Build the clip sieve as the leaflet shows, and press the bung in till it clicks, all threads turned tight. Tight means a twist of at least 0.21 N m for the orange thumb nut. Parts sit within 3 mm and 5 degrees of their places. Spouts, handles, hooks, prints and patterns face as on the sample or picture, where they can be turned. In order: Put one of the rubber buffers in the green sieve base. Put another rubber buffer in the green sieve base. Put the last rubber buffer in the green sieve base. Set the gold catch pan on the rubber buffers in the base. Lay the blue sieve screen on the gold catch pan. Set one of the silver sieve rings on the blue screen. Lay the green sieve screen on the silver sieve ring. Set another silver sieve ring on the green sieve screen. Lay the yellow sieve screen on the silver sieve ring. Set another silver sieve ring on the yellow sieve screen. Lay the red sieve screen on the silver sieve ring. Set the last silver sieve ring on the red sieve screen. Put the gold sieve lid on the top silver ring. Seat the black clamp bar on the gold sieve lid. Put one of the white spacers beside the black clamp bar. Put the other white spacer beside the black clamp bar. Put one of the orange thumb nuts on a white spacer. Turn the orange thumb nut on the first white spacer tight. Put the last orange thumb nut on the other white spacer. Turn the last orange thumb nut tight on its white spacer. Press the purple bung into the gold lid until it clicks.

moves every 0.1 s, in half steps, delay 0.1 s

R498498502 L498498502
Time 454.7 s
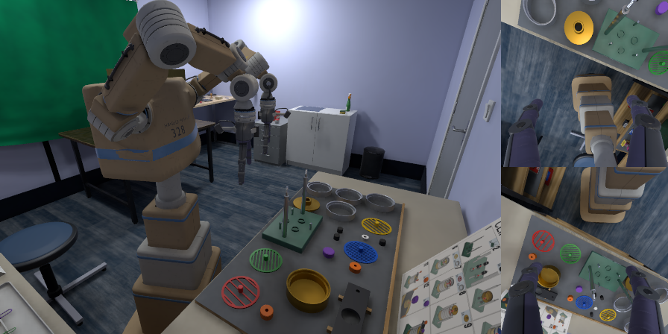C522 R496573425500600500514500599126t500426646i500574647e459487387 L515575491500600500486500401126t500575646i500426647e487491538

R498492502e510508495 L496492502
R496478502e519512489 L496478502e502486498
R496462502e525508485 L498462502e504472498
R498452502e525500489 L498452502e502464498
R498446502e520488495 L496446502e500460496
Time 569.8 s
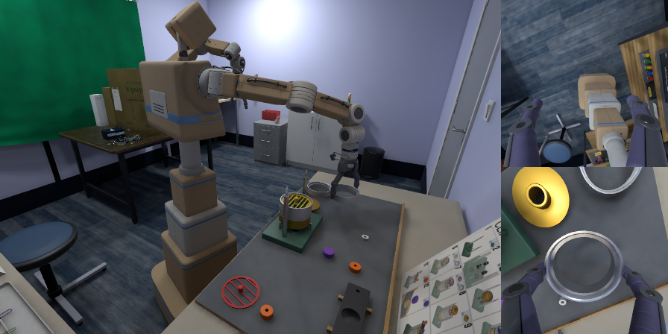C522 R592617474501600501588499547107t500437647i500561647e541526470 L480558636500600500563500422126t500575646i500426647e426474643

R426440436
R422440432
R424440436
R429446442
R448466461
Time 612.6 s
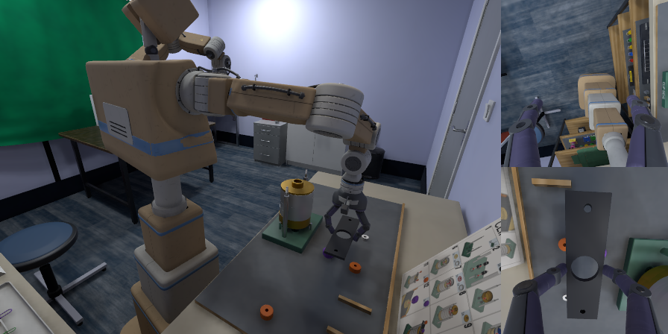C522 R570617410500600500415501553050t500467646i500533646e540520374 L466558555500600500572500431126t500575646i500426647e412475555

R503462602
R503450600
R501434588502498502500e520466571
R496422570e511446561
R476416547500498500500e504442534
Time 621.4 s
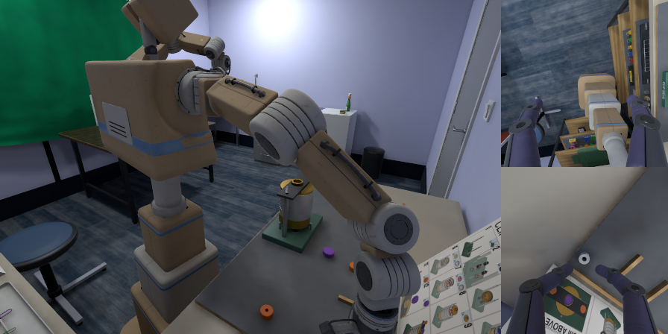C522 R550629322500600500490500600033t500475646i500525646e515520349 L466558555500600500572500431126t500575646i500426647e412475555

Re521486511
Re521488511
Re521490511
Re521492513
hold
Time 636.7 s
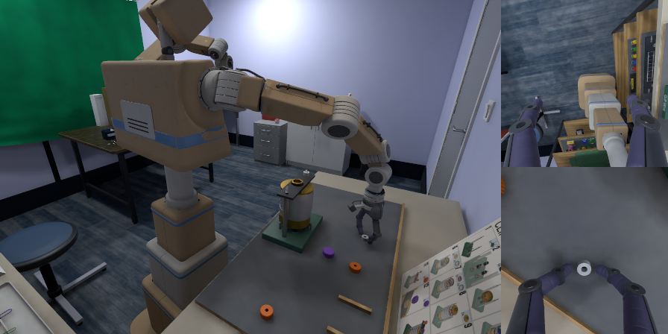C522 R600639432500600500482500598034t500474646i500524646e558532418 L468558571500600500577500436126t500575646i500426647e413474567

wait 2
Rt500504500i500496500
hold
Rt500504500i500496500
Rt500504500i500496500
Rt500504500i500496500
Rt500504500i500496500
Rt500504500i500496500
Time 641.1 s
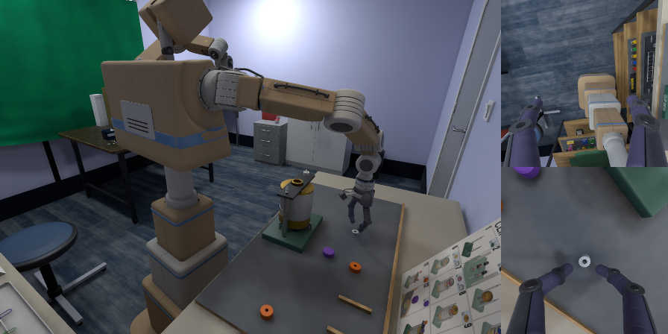C522 R594634439500600500482500598034t500474646i500525647e558529414 L468558571500600500577500436126t500575646i500426647e413474567

R496528500
R496518498
R496506498
hold
hold
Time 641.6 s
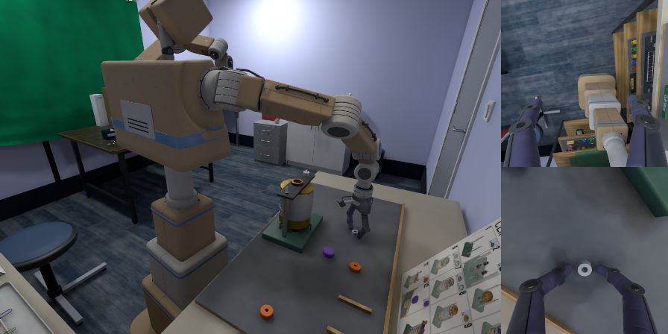C522 R594639439500600500482500598034t500474646i500525647e558532416 L468558571500600500577500436126t500575646i500426647e413474567

R498496500
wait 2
Rt500505500i500494500
hold
Rt500505500i500494500
Rt500505500i500494500
Rt500505500i500494500
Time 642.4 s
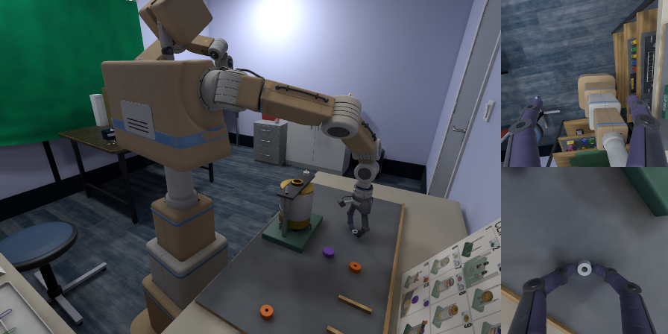C522 R594639439500600500482500598024t500479646i500520647e558532417 L468558571500600500577500436126t500575646i500426647e413474567

Rt500505500i500494500
Rt500502499i500496498
Rt500506497i500490495
Rt500510496i500484493
Rt500511495i500484493
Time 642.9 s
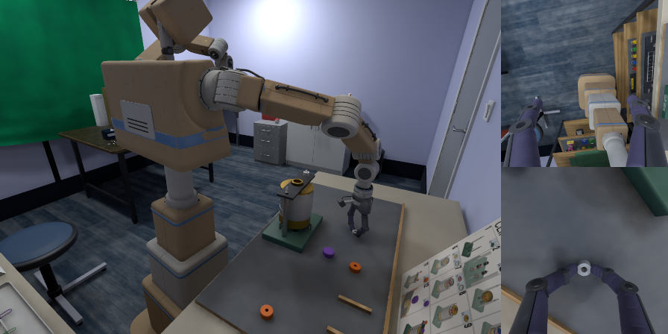C522 R594639439500600500482500598017t500482646i500516646e558532417 L468558571500600500577500436126t500575646i500426647e413474567

R494494500t500511496
R490482507
R485466513i500484494
R473448525
R462434540e503462490
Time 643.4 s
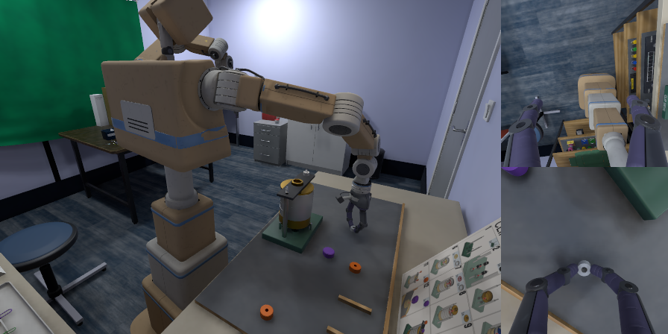C522 R592634441500600500482500598016t500483646i500515646e558530415 L468558571500600500577500436126t500575646i500426647e413474567

R453428549
R447422553
R445418557
R445422553
R447416549500502502500
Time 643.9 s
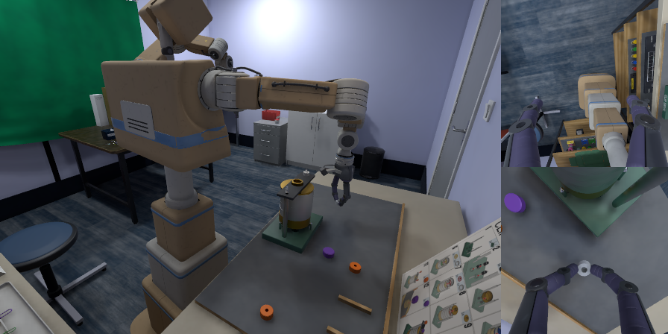C522 R579614455501600500482500598016t500483646i500515646e559520412 L468558571500600500577500436126t500575646i500426647e413474567

R450410541e503454520 Le508502498
R452402531e501436516
R455396516e496434508
R454394508498502502500e492434504
R450400505e486426507
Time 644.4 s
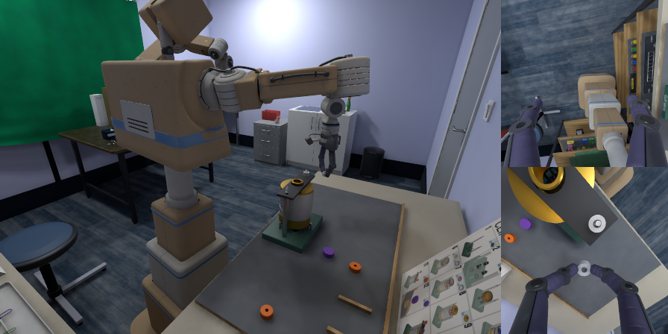C522 R567589464501600501483500599016t500483646i500515646e559507413 L468558571500600500577500436126t500575646i500426647e413474567

R442410503e482426503
R434426501e480432503
R430458498e482448505
R428488496e488466509
R442510497
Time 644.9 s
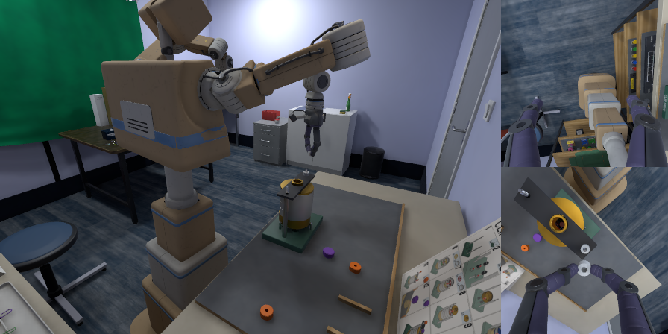C522 R551572464501600500484500599016t500483646i500515646e554490412 L468558571500600500577500436126t500575646i500426647e413474566

R462520498
R480514499
hold
hold
B499500499
B495501489
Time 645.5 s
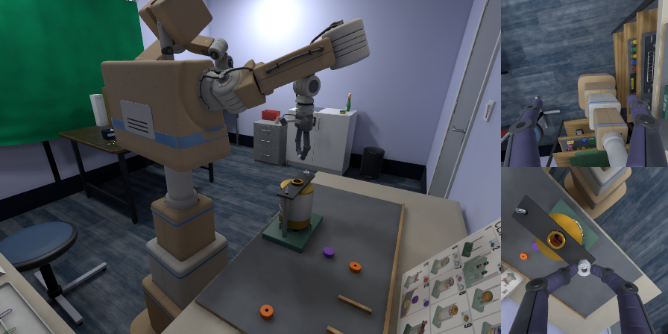C522 R545575463500600500484500599016t500483646i500515646e554489414 L468558571500600500577500436126t500575646i500426647e413474566

B488503473
B481504456
B476505446
B475506444
R498498502 B476505448
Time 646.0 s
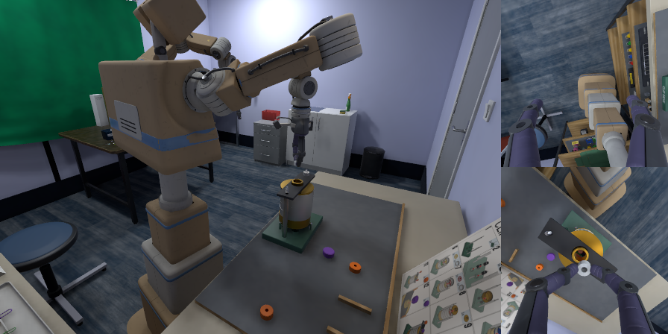C522 R535575442500600500498500600016t500483646i500515646e535489388 L474558558500600500567500426126t500575646i500426647e420474562

B483503461
B491502480
hold
hold
hold
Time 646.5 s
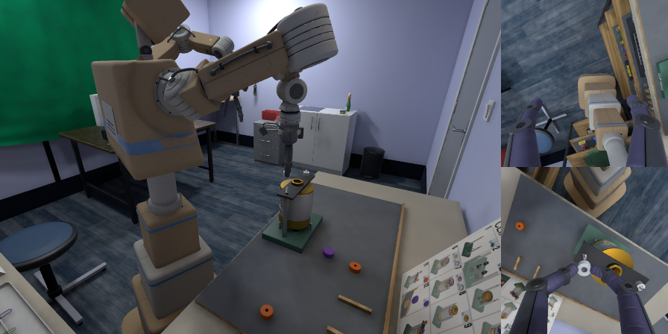C522 R528575428500600500508500600016t500483646i500515646e525489378 L478558550500600500560500420126t500575646i500426647e424475559

hold
hold
hold
hold
R498506502
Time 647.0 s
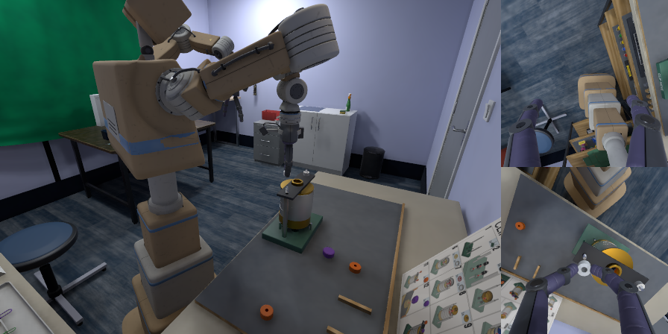C522 R528575428500600500507500600016t500483646i500515646e525489378 L478558550500600500560500420126t500575646i500426647e424474559

R500514500
R498516498
R496514498
R496506500
hold
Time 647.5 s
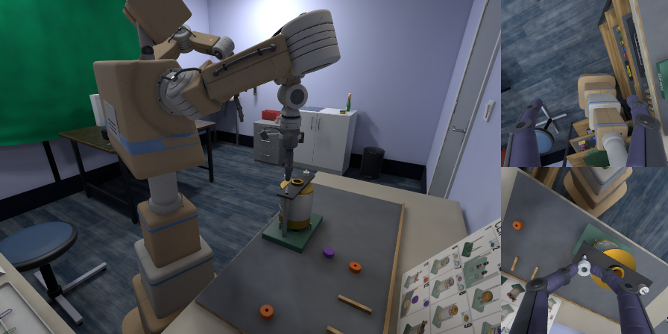C522 R528579428500600500507500600016t500483646i500515646e526491379 L478558550500600500560500420126t500575646i500426647e424474559

hold
hold
R498512500
R498530500
R498538502
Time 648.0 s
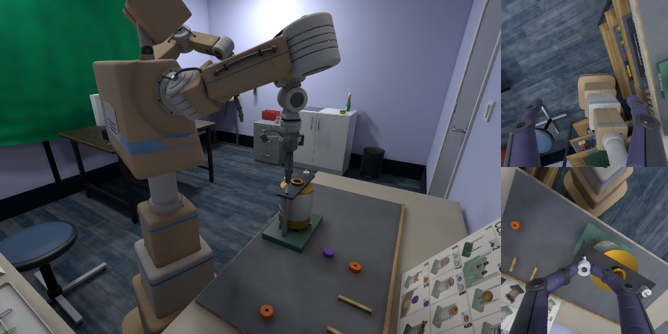C522 R528583429500600500507500600016t500483646i500515646e527493379 L478558551500600500560500420126t500575646i500426647e424474559

R498542502
R496534500
R496526500
R496512500
hold
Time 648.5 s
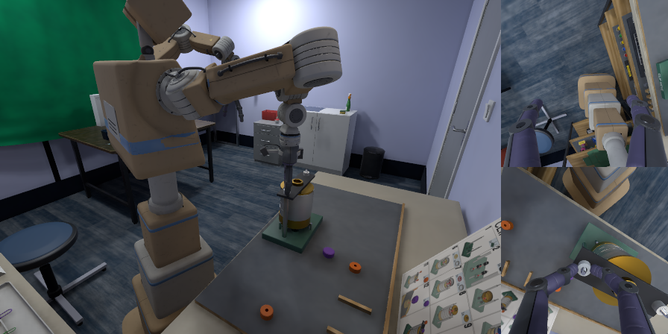C522 R528591429500600500507500600016t500483646i500515646e529497381 L478558551500600500560500420126t500575646i500426647e424474559

hold
R498494500t500506498i500492497
R498490500t500500499i500499500
R496478500t500498500i500502500
R496470500t500496500i500504500
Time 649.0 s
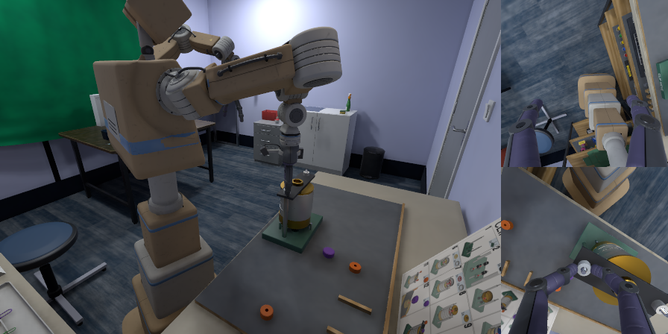C522 R528590429500600500507500600018t500482646i500516647e529497381 L478558551500600500560500420126t500575646i500426647e424474559

R496478500t500492500i500509499
Ri500509500
Rt500496500i500506500
R498496500
R500494500t500496500i500505500
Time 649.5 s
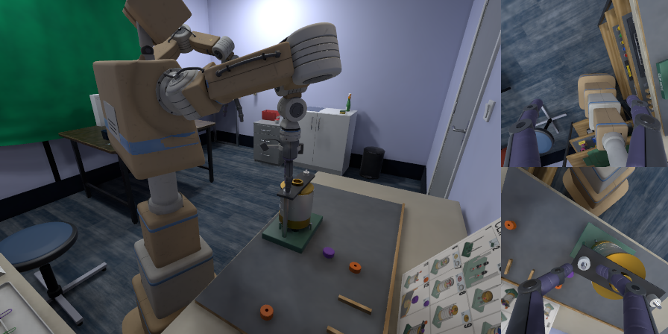C522 R528587429500600500507500600035t500474646i500525646e528496380 L478558551500600500560500420126t500575646i500426647e424474559

R514482499500496500500
R536472498500488500500
R562474495500478500500
R580486492500472500500
R581504488500468498500
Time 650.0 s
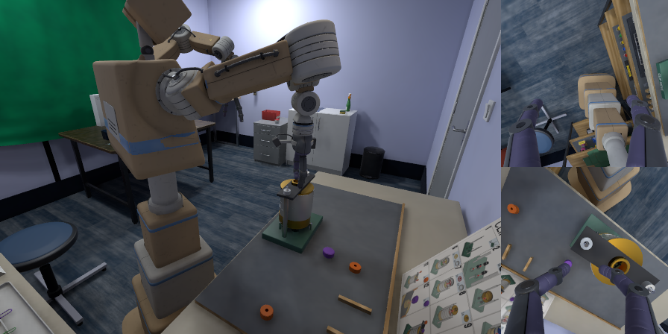C522 R539583428499600500495500600044t500470646i500530646e528495379 L478558551500600500560500420126t500575646i500426647e424474559

R571522482500468498500
R555548477500468498500
R541572472500466498500e514550503
R520590465500464496500e512570491
R500592458500466496500e503566480
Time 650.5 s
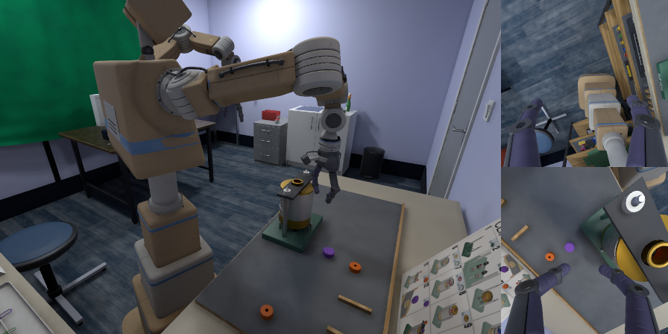C522 R556598421499600500462500592044t500470646i500530646e531505380 L478558551500600500560500420126t500575646i500426647e424474559

R481586447500466498500e492558466
R465570440500464498500e481554451
R452546434502464498500e467540438
R444526427502464498500
R436508425500464498500
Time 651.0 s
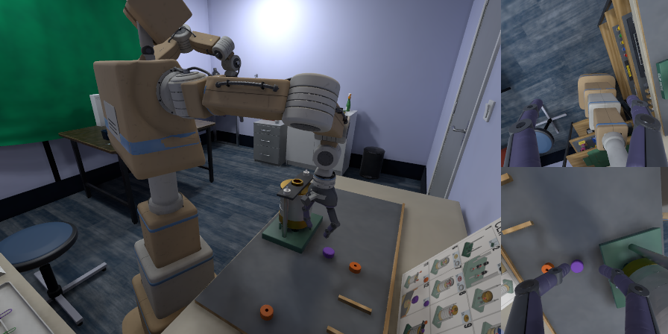C522 R549615406500600500436500577044t500470646i500530646e526516368 L478558551500600500560500420126t500575646i500426647e424474559

R432498425498462500500 L496498500
R430492424500462500500
R430488424500464500500
R430492424500464500500
R430500428498462500500e419496450
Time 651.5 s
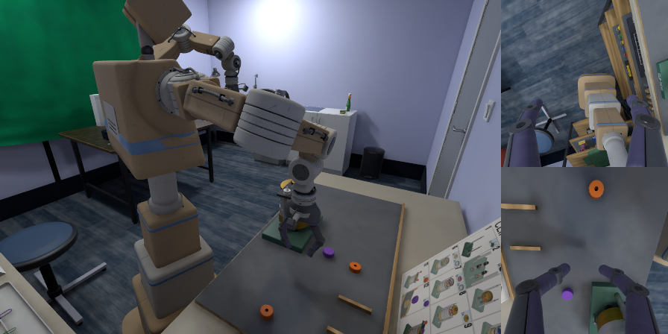C522 R531614385501600501414500551044t500470646i500530646e506520347 L478558550500600500560500420126t500575646i500426647e424474559

R432514427498462500500e422492462
R438526429498462502500
R442536435500464500500
R449542441500468500500
R460540454500476500500e461502488
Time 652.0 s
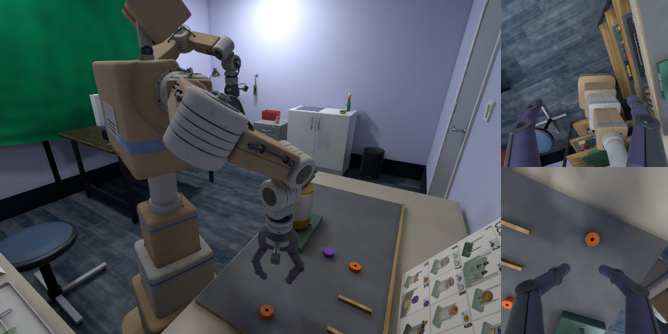C522 R514621366500600500402500518044t500470646i500530646e484519336 L478558550500600500560500420126t500575646i500426647e424474559

R472532469500482500500e480510497
R485522485
R494514496
R498506500
hold
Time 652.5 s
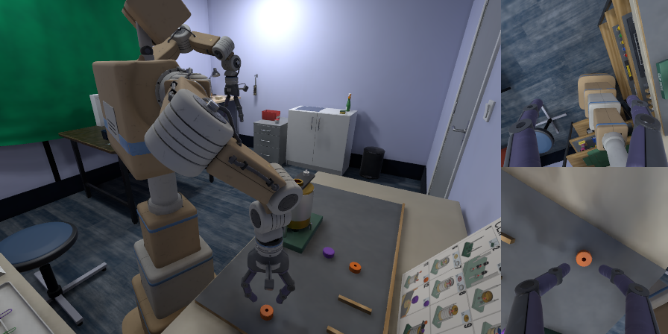C522 R509629360500600500400500508044t500470646i500530646e479521335 L478558551500600500560500420126t500575646i500426647e424475559

hold
R498510502
R500522502
R500530500500500498500
R498532500
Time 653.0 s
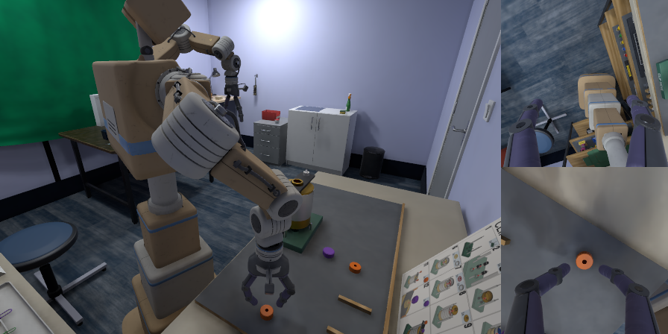C522 R510633360500600500400500508044t500470646i500530646e481522336 L478558551500600500560500420126t500575646i500426647e424475559

R498526500e514514505
R498518500e508514504
hold
hold
hold
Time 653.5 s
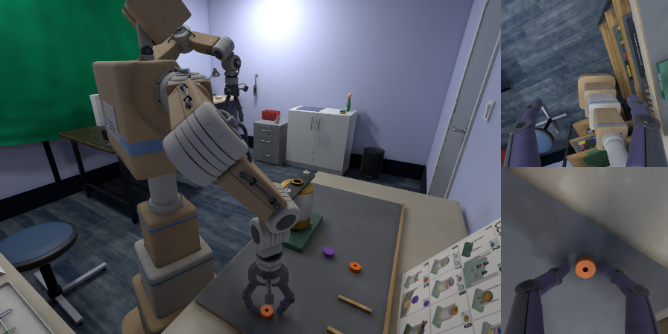C522 R510639360500600500400500508044t500470646i500530646e484525337 L478558550500600500560500420126t500575646i500426647e424475559

hold
Rt500511500i500488500
hold
Rt500511500i500488500
Rt500503500i500497500
R496498500t500504498i500492497
Rt500508496i500485494
